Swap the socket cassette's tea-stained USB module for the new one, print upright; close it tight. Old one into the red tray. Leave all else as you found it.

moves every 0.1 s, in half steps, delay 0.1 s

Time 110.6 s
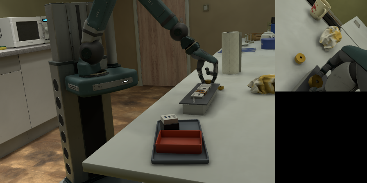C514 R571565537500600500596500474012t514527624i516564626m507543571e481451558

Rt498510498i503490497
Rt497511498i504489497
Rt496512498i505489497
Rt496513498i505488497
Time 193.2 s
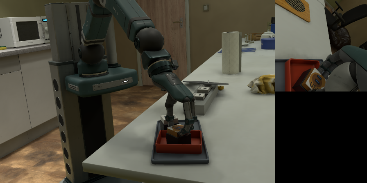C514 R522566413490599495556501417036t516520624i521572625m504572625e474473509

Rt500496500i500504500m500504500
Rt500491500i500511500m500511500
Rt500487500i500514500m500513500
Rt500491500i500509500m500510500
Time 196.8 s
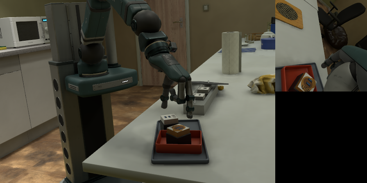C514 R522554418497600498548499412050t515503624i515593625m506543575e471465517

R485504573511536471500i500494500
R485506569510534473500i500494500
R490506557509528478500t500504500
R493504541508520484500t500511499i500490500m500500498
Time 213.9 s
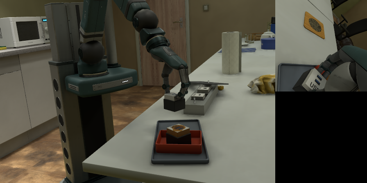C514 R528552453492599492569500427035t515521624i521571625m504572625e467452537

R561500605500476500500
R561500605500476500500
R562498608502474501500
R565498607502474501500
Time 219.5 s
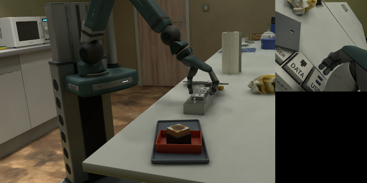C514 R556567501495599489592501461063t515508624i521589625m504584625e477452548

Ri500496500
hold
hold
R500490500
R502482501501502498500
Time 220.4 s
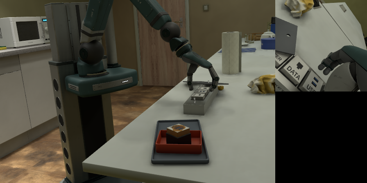C514 R556562502495599490592500461060t515509624i521585625m504584625e475451550

R500500500
Rt500505500i500494500m501495500
hold
Rt500505500i500494500
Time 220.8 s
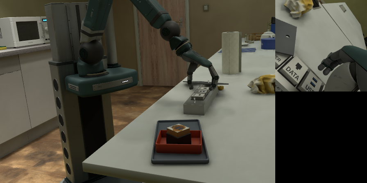C514 R556562502495599490592500461052t515513624i521580625m504580625e475451550

Rt500504500i500495500m500496500
Rt500504500i500495500m500496500
Rt500504500i500495500m500496500
Rt500504500i500496500m500496500
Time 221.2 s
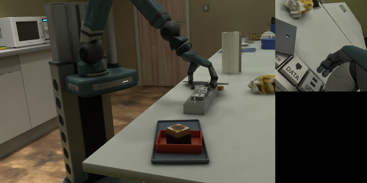C514 R556562502495599490592500461044t515517624i521575625m504576625e475451550

Rt500504500i500496500m500496500
Rt500504500i500496500m500496500
Rt500504500i500496500m500496500
Rt500504500i500496500m500496500
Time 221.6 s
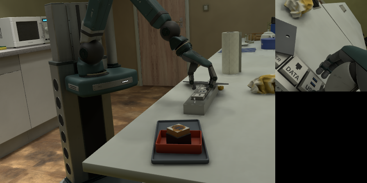C514 R556562502495599490592500461034t515521624i521570625m505571625e475451550

Rt500504500i500496500m500496500
Rt500504500i500496500m500496500
Rt500504500i500496500m500496500
Rt500504500i500496500m500496500
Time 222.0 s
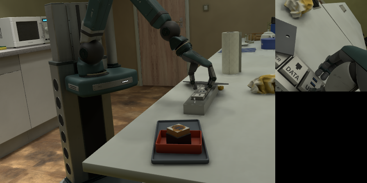C514 R556562502495599490592500461025t515526624i521565625m505567625e475451550

Rt500505500i500496501m500496501
Rt500505500i500496501m500496501
Rt500505500i500495500m500496500
Rt499504500i500493500m500495500
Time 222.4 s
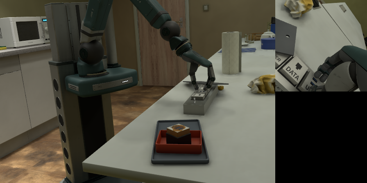C514 R556562502495599490592500461014t516532624i521560626m505561625e475451550

Rt499505500i500493500m500495500
Rt500505500i500494500m500495500
Rt500505500i500494499m500495500
Rt500505500m500495500
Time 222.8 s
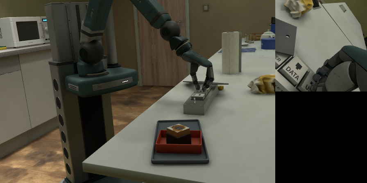C514 R556562502495599490592500461002t515537625i521552626m505555626e475451550

Rt500505500m500495500
R500504500t500505500m500496500
R500510500t500503499i500497499m500499499
R500514500t501508497i499494498m500497498
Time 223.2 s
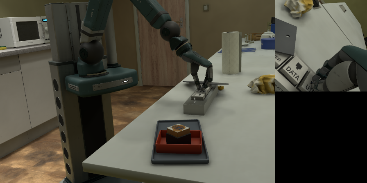C514 R556563502495599490592500461000t515540625i521551625m505551625e475451549

R500514500m500498499
R500518500t501510497i499493498m500497499
R497522501t502513495i499492497m500497499
R497528501
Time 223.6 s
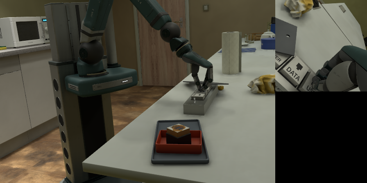C514 R557564502496599489592499460000t514541624i520549625m505549624e476451549

R497532501
R496534500i500493497
hold
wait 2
R494522501
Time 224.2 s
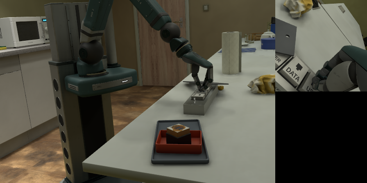C514 R557564501497599489592499460000t514541624i521548625m504549624e476451549

R494510501t503512496i500495497m500499499
R494494501t502498501i501508502m499512503
R494478501t501470504i502535505m499532505
R498468499t500453501i502546502m500549502
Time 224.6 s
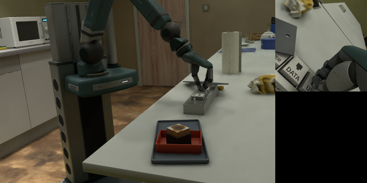C514 R556563502495599490592500460000t514541624i521553626m504555626e474451550

R499470497t500453498i499544498
R501482498i498527496
R500494500t501487497m500512497
hold
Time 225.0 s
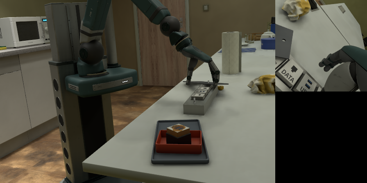C514 R556558502495599490592500461095t515491624i521603625m504600627e472449551

hold
R503498514498496499500t500492497i500509496m500508497
R509494531498492499500
R514494556496484500500
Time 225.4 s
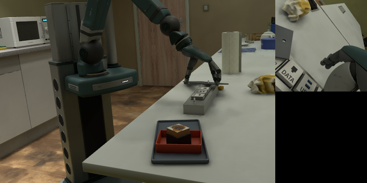C514 R557558503496599489593500462096t515487623i521604625m504607624e472449552

R520498577494478498500
R524502593494472498500t500499499
R529500601494470498500
R528500605495468497500
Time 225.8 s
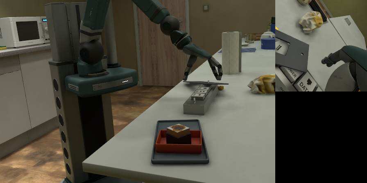C514 R561557518499599485598498478096t515483621i521607624m504611623e471448557

R530500606493468496500
R529500608493468496500
R528502605495468497500
R525502599495472497500
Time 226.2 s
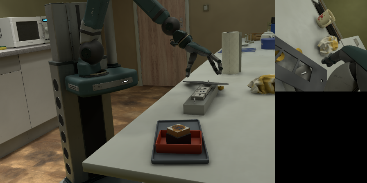C514 R566557539505598480600495501096t515483620i521607624m504611623e471448562

R524506589496474495500
R518512566498482496500
R510520540498490499500
R504514519500496500500
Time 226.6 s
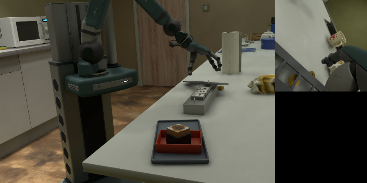C514 R571559554511597478598493516096t515483620i521607624m504611623e474448564

R502506508
R500500504
hold
hold
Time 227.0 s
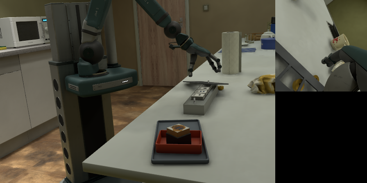C514 R571560555511597478598493517096t515483620i521607624m504611623e475449564

hold
R500514500t500501500i501503498m500499500
R500530500
R499544502
R499550502
